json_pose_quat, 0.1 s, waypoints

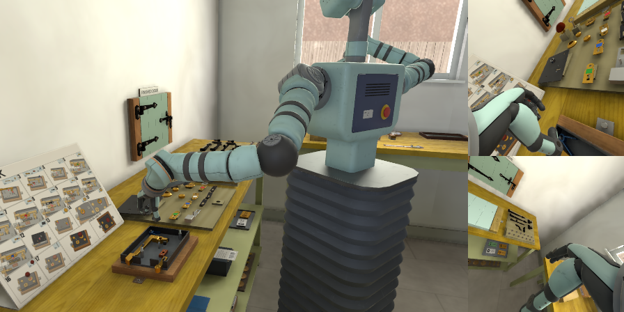R 365 -424 416, 0 0 -100, 100 0 0, 81, tips 13 -10 103, 18 89 104, 3 90 105. L 182 627 55, 0 -1 -100, -98 -19 0, 22, tips 14 -15 91, 13 -63 91, 5 -36 62. Base. Camera -632 953 478, 77 -59 -27, -60 -80 2
{"right": {"position": [0.365, -0.424, 0.416], "rotation": [0.002, -0.707, -0.707, 0.001], "gripper": 0.081, "thumb": [0.013, -0.010, 0.103], "index": [0.018, 0.089, 0.104], "middle": [0.003, 0.090, 0.105]}, "left": {"position": [0.182, 0.627, 0.055], "rotation": [0.002, 0.770, -0.638, 0.002], "gripper": 0.022, "thumb": [0.014, -0.015, 0.091], "index": [0.013, -0.063, 0.091], "middle": [0.005, -0.036, 0.062]}, "base": [0.000, 0.000, 0.000]}

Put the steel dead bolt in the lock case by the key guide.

{"right": {"position": [0.365, -0.423, 0.416], "rotation": [0.001, -0.707, -0.707, 0.000]}, "left": {"position": [0.192, 0.612, 0.060], "rotation": [-0.001, 0.768, -0.641, -0.003], "gripper": 0.021, "thumb": [0.014, -0.014, 0.090], "index": [0.013, -0.064, 0.091], "middle": [0.005, -0.036, 0.063]}}
